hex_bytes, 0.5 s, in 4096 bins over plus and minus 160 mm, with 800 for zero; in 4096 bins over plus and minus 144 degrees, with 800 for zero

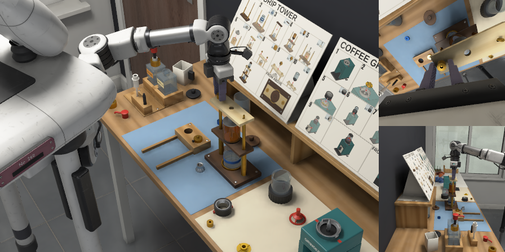R 37 1069 1488, 0 100 0, 34 0 -94, 28. Camera 1329, -3 62 78, 100 5 0

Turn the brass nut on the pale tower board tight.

7FA8018067FE801489BE9
